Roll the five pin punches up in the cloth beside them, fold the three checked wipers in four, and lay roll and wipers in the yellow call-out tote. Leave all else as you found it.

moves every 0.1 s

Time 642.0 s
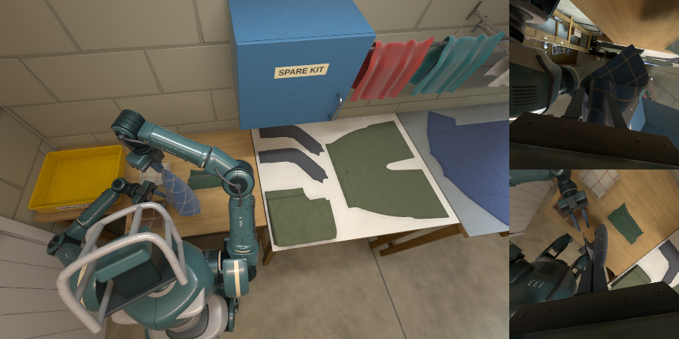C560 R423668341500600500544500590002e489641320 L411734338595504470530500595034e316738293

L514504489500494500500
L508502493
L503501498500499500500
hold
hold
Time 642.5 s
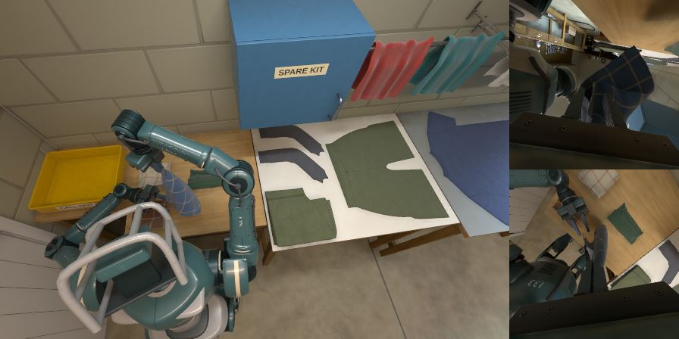C560 R423668341500600500544500590002e489641320 L414735335597504474526500597034e315739290

hold
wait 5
L506500499
L513501497
L516501496
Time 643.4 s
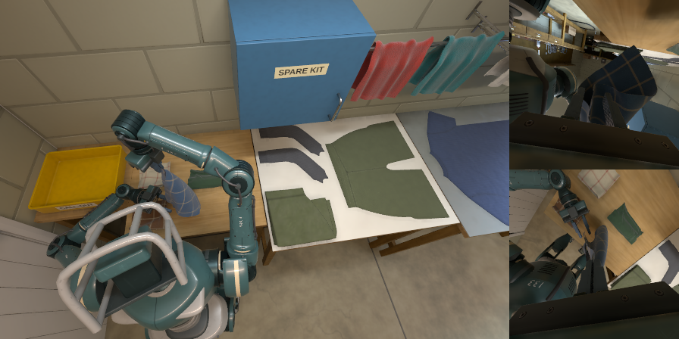C560 R423668341500600500544500590002e489641320 L418736335597504474526500597034e316740291

L515501496500500500497
L514501497
L514501497
L509501498
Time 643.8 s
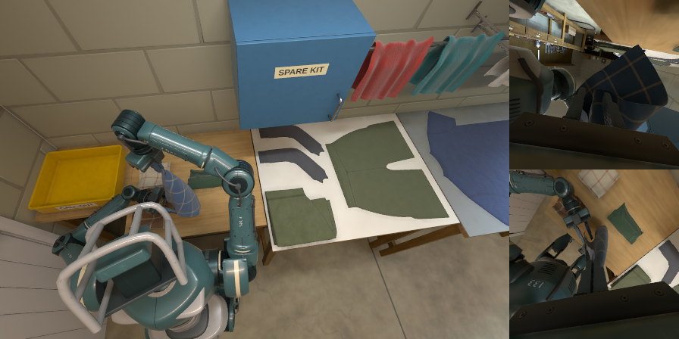C560 R423668341500600500544500590002e489641320 L424736333597504474526500597031e318742293

hold
hold
L500500500500500500494
hold
hold
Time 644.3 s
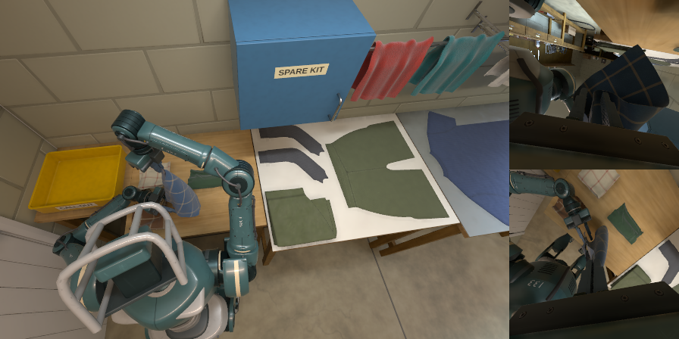C560 R423668341500600500544500590002e489641320 L424736333597504474526500597025e318742294

hold
L500500500500500500493
hold
L500500500500500500493
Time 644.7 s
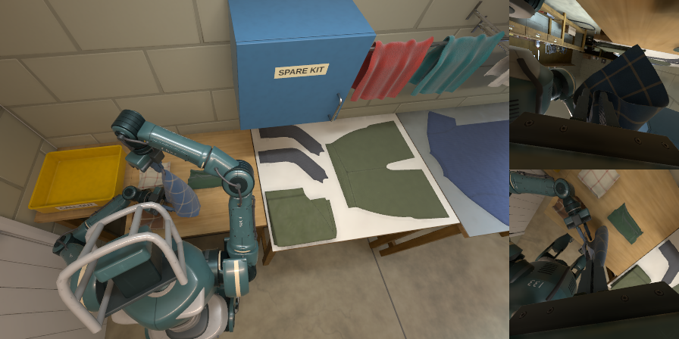C560 R423668341500600500544500590002e489641320 L424736333597504474526500597018e318742294

hold
L500500500500500500496
hold
L500500500500500500495
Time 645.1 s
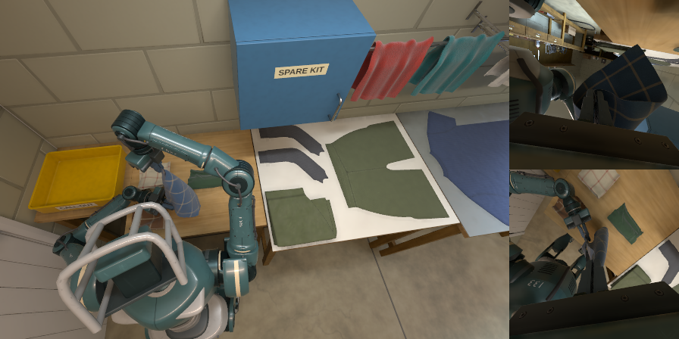C560 R423668341500600500544500590002e489641320 L424736333597504474526500597005e318742294

hold
hold
hold
hold
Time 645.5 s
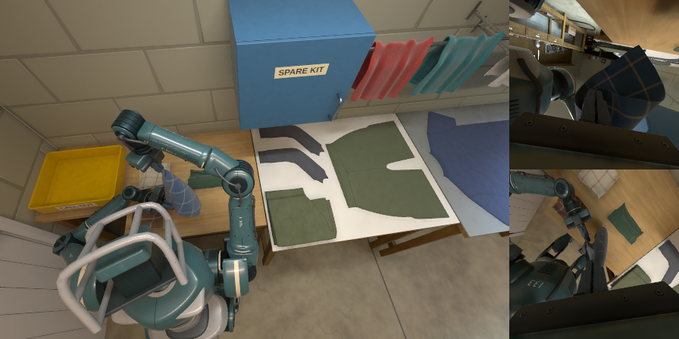C560 R423668341500600500544500590002e489641320 L424736333597504474526500597002e318742294

hold
hold
hold
hold
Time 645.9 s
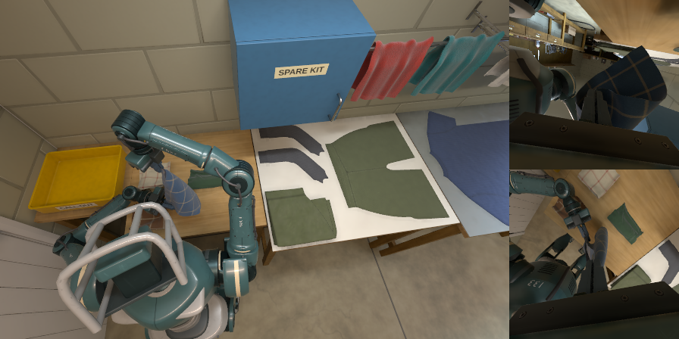C560 R423668341500600500544500590002e489641320 L424736333597504474526500597002e318742294

hold
hold
hold
hold
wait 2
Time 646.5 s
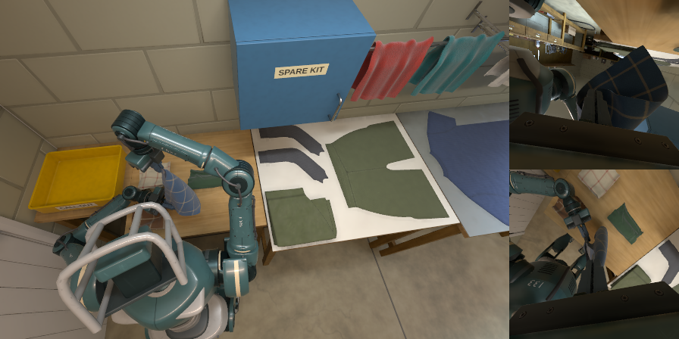C560 R423668341500600500544500590002e489641320 L424736333597504474526500597002e318742294

hold
hold
hold
hold
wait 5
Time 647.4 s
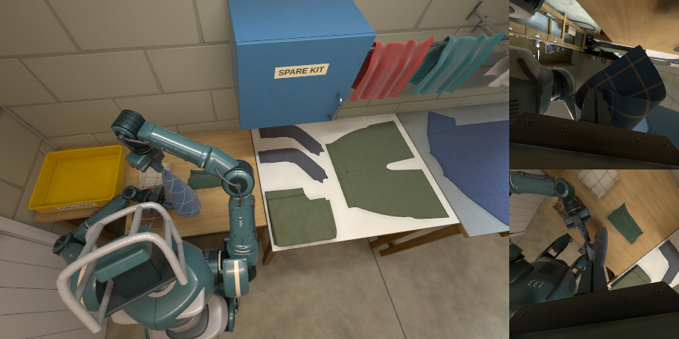C560 R423668341500600500544500590002e489641320 L424736333597504474526500597002e318742294

hold
hold
R503499503500501502500 L495499503500499503500
R507499506500502503500 L491497505500498505500
R510498508499503504500e514501500 L489495507501498507500
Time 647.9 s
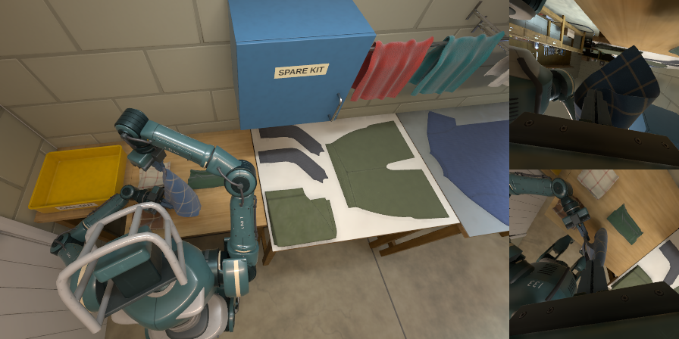C560 R424668342498600500545501589002e492642321 L422736334597506475525501597002e317740293

R510497509499503505500 L489493508501499509500
R511496509499504506500 L488491508501499509500
R513496510498505506500 L486489509501498510500
R514495510498505506500 L486487509501497511500
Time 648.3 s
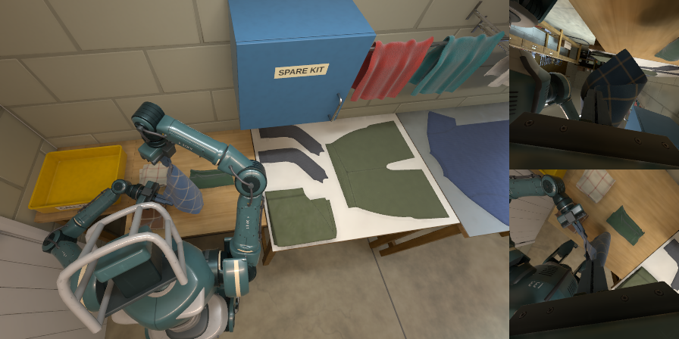C560 R429666347489599498550507586002e499643321 L416731338595521478522502598002e314733295

R514495511499505506500 L486486509501497511500
R515495511499505507500 L486484510501498511500
R516495511498505508500 L486482511501498512500
R516496510498506508500 L487480511501497513500
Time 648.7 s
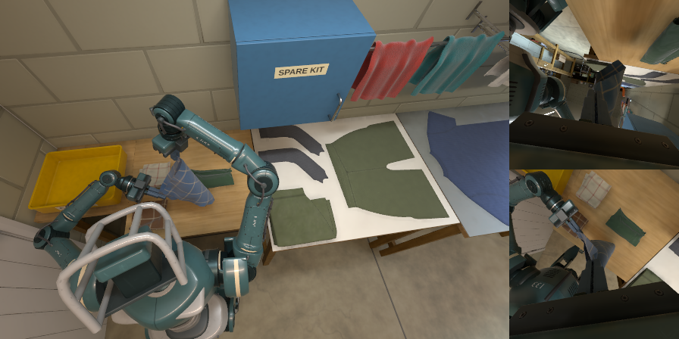C560 R436664351478598497556514582002e507645322 L410724342591538482518504598002e312724298

R516497510498506508500e521505497 L487479510501497513500
R517497510499506508500e522505497 L488478510501497514500e501474513
R518498510499506508500e523508498 L489478511501497514500
R518500509498506508500 L490478511501497514500
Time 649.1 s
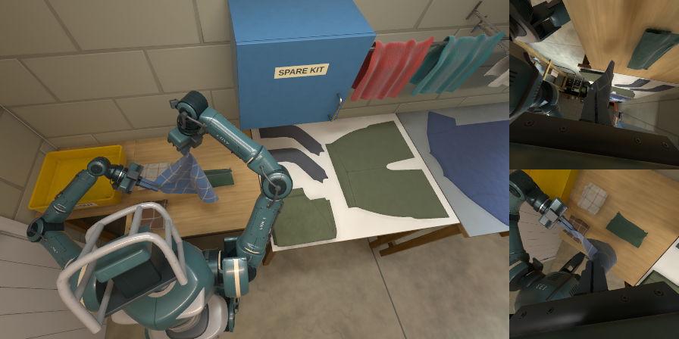C560 R443663356466594498561523576002e517648321 L405714347582556486513506599002e313713304

R518502509498506508500 L491478510502497514500
R518503509498507508500 L493477510502497514500
R518504507498507508500 L495478509501497514500
R517506507498506509500 L496478509501497513500
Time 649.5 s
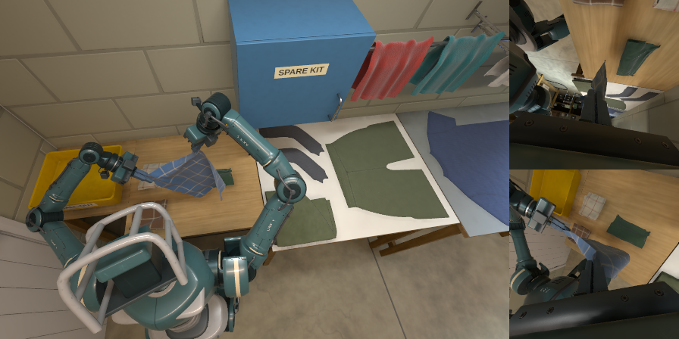C560 R451664359455589500565533569002e528654320 L402704351569572491508506600002e317703311

R517507507498506508500 L497479509501497513500
R518509506498506508500 L498481509501497514500
R517511505498506508500e524515491 L500481508502497513500
R517511505498506508500 L502482507502497513500e516470509
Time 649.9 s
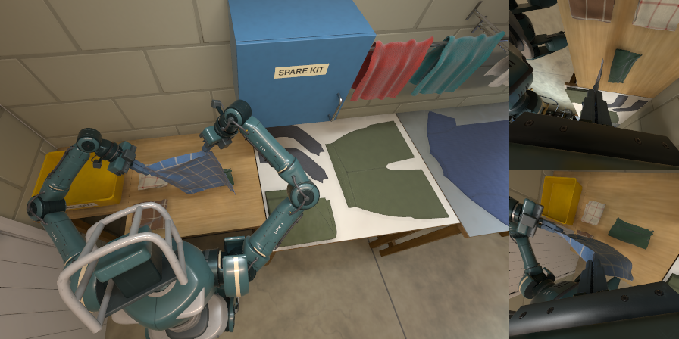C560 R458667362445584502565542563002e538661318 L401697355555583494503505600002e324691318

R516511504499506507500 L503483507501498512500e516464505
R516513504499505507500 L505484506501498512500e517465503
R515513503498505507500 L506485506501497511500e518467502
R514512503498505506500 L507486505501497510500e519469501
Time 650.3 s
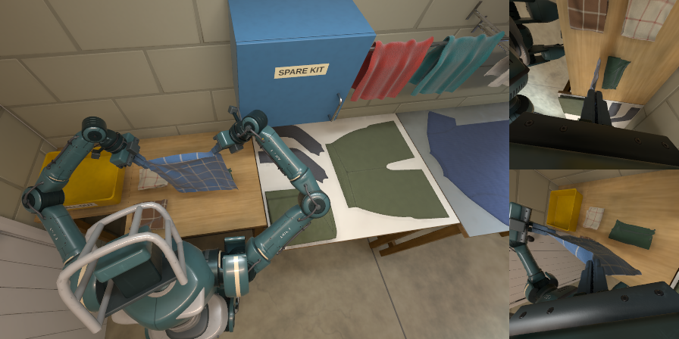C560 R465673363436577505565550557002e547668314 L403689357539592497499503600002e332676319

R513512502499505506500 L507486505501498510500e520470499
R512511502499504506500 L507487504501498509500e520472498
R512510502499504505500 L508488504501498508500e519474497
R511509501499503504500 L507490503501499508500e519478498
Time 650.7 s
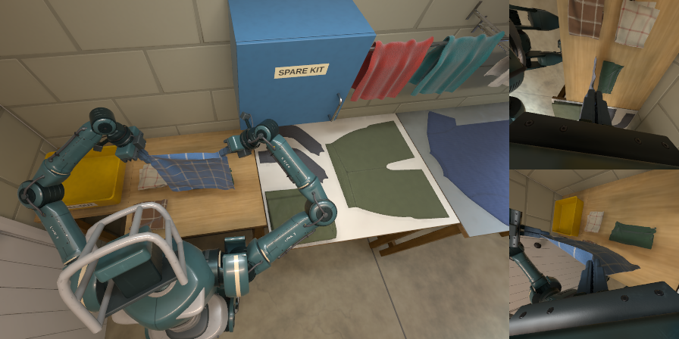C560 R471678364430570509564558551002e554675309 L407683360524597500495501600002e340664318

R509508500499503504500 L506491503501499507500e518483498
R505505500 L504494502e510490499
hold
hold
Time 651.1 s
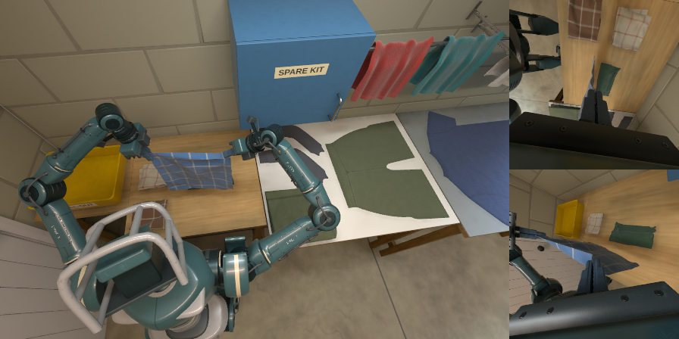C560 R474681364427568510563560548002e556678307 L408680360517598501494500600002e345659318

hold
hold
hold
hold
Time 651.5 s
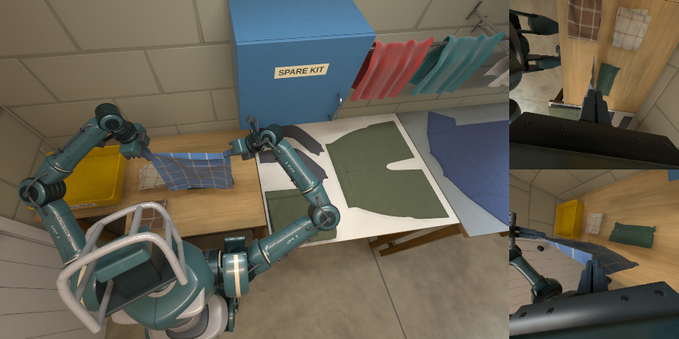C560 R474681364427568510563560548002e556678307 L408680360518598501494500600002e345659318

hold
hold
hold
hold
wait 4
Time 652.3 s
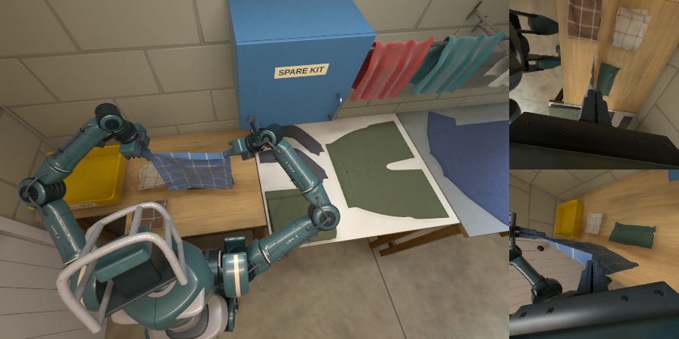C560 R474681364427568510563560548002e556678307 L408680360518598501494500600002e345659318

R500512500 L501512500e496501498
R500524500 L501524500e492502496
R501528500 L500528500e490505498
R501527500 L500527500e491508500
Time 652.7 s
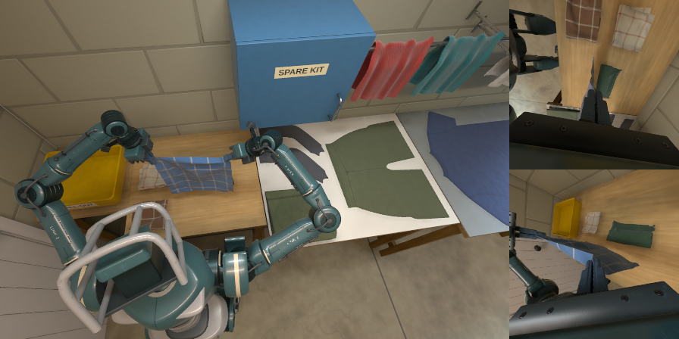C560 R474687364427568510563560548002e558681306 L409687361517598501494500600002e342660317

R500524499 L500524499
R500520498 L500520498
R500518497 L500518497
R501516496 L500516496
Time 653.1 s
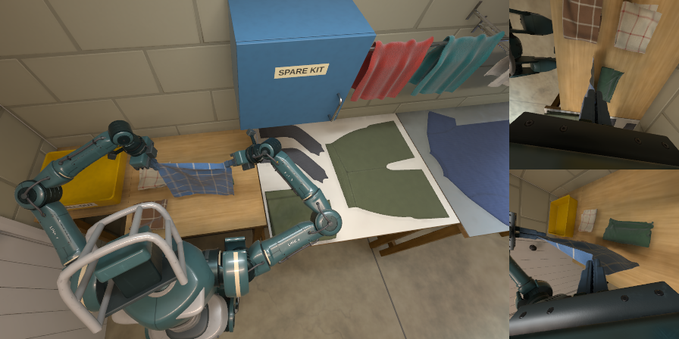C560 R474698364427568510563560548002e560686304 L409698360518598501494500600002e339664318

R501514491499500500500 L500514491
R501510485 L501511485499500500500
R501509482498500500500 L501509481498499500500
R502509482 L501508481
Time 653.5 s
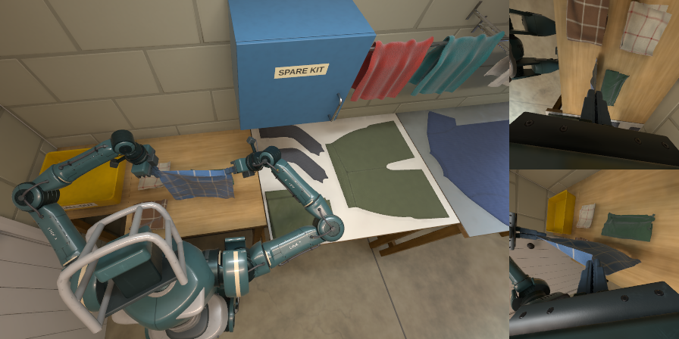C560 R474703358427568509563561547002e562689300 L409703354518598500494501600002e336666316

R502510482498500500500 L501509482498500500500
R501509481498500500500 L501509482
R501510480497500499500 L502510481497500500500
R502512479495500499500 L501512479496500500500
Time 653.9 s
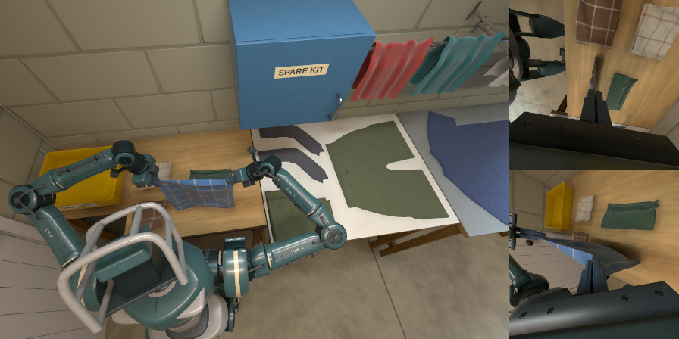C560 R475708350428569507564562545002e565693295 L410708346518598497494504600002e333667315

R502513479495500500500 L501513479495500500500
R501513478495500500500 L501513478495500500500
R502513478495500500500 L502512478495500499500e495502497
R502513479495500499500 L501513479495500499500
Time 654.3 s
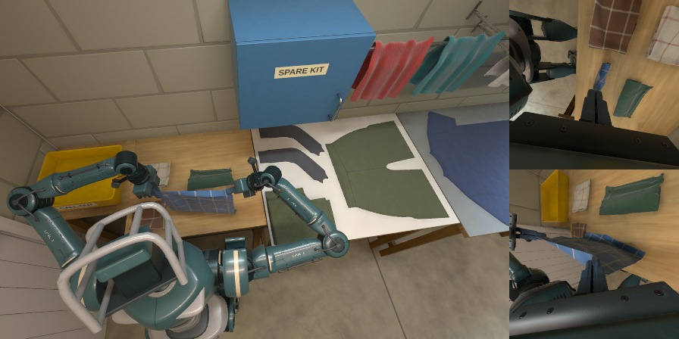C560 R475713340428569503564565541002e567698289 L410713336518598490494511599002e330669314

R501516481495499499500 L501516481495500500500
R501519484495499500500 L501519484494500500500
R502519486494500500500 L501519486494500499500
R502519486494500499500 L501518486495499499500
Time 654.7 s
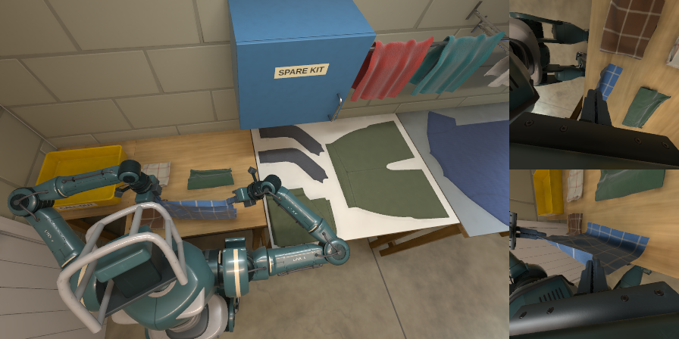C560 R476721333428569497564568536002e568701284 L410721329519597482495519598002e329672314

R501519486495500499500 L501519486495500500500
R501519487495500500500 L501519486494500500500
R501520490494500500500 L501520490494500500500
R500521494494500499500 L500521494494500499500
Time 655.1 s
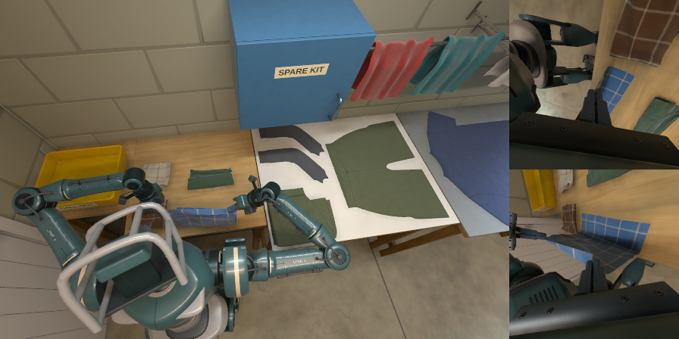C560 R476730327428569491564571530002e568704280 L411729323519595474494527596002e328677316

R500522495494500499500 L500521496494500499500
R501520496495500499500 L500519496495500500500
R501512498 L500512497497500500500
R500504499499500500500
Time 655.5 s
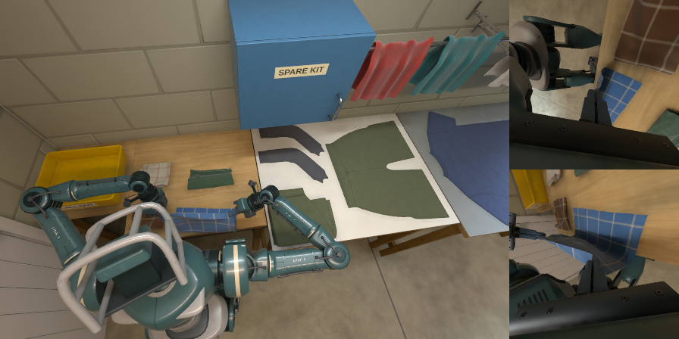C560 R476738325429569486565572525002e568704280 L411737321519593468494534594002e328681318

hold
hold
hold
hold
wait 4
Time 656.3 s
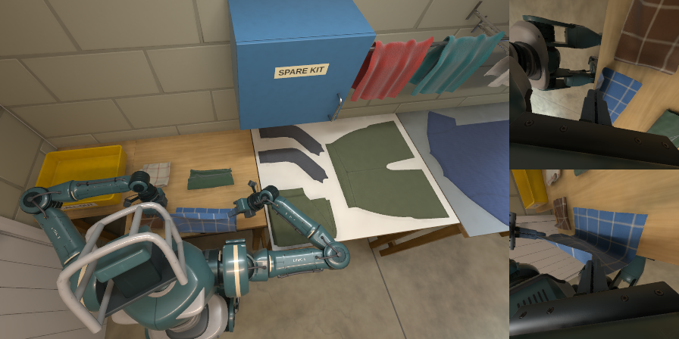C560 R476737325429569486565572525002e568704280 L411737321519593468494534594002e328682318

R500487507504500500500 L499487505503500500500
R499474513507500500500 L499474510506500501500e501482494
R498468515509500501500 L498468512507500501500
R498468515509501501500 L499469512507500501500
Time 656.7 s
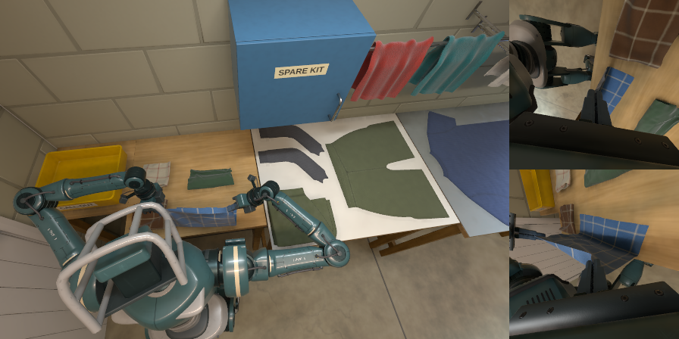C560 R476728330429570492564570532002e568702282 L410728325519595475494527596002e328676316

R498469515509501501500 L498469512507500501500
R498469515509500501500 L498469512507500500500
R498469517508500501500 L499470514507500500500
R498471519506500501500 L499471516506500501500
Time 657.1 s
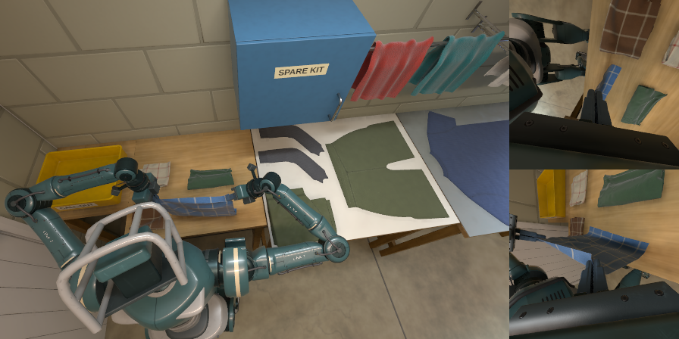C560 R475715337428569502564565540002e567699287 L410714330519597485494516598002e329670313

R499472520506500501500e495486513 L499472517505500501500
R499472520506500500500e495484514 L499472517505500500500
R499471520507500500500e495485513 L499472517506500500500
R498474520506500501500e494486513 L499474517506500500500
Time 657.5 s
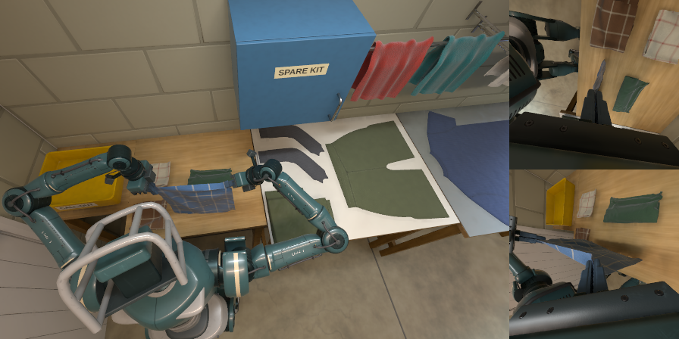C560 R474702346428569508564562546002e565692293 L409702338518598492494509599002e332665313

R498481523505500501500e494486512 L499481520505500501500
R498490525503500500500e493488514 L498490522503500501500
R498493526502500500500 L498493523502500500500
R498493526503500500500 L498494523502500500500
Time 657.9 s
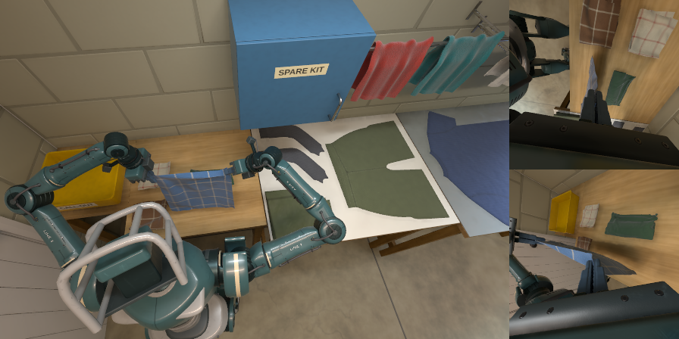C560 R474696356427568511563560549002e562687300 L409696347517598497494504600002e335663314

R499494526 L499494522503500500500
R499495524502500500500 L499495521503500500500
R499498518 L499498516
R499501512 L499501510e503499501
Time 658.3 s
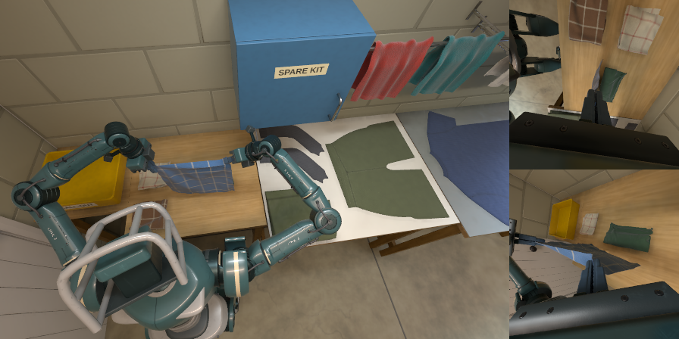C560 R473694366427568513563558551002e559684306 L408694356517599500494501600002e339663317

R499503509 L499503507e502499500
R500504507 L500504506
R500507504501500500500 L500507504
R500510501 L500510501
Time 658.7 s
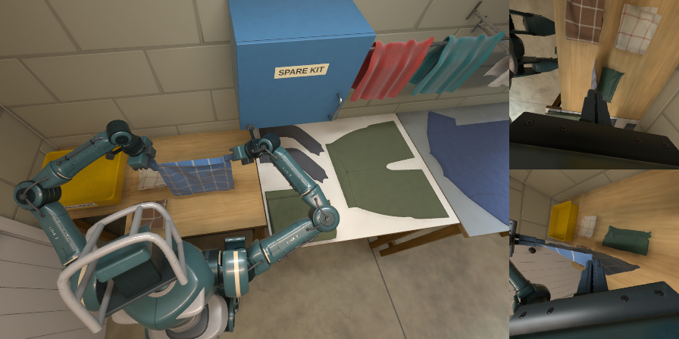C560 R473696369427567513563558551002e558684307 L408696359517599501494500600002e339664317

R501511499 L500511499
R500511498 L500510498
R500511495 L500510495
R501510492 L500510492499500500500
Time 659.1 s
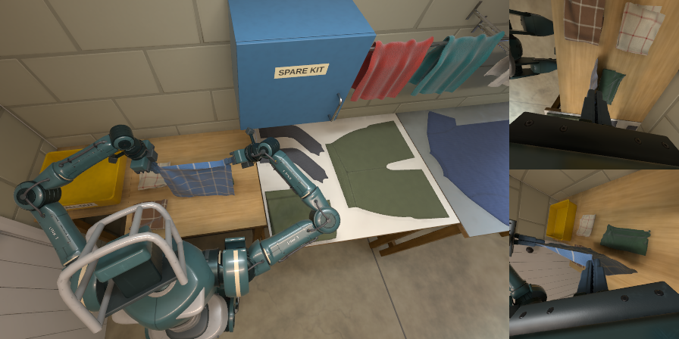C560 R473701368427567514563558552002e559686306 L408701358517599501494500600002e337665317

R501509491 L500509491
R501509491 L501509491498500500500
R501509491 L501509491
R501509491 L500509491499500499500
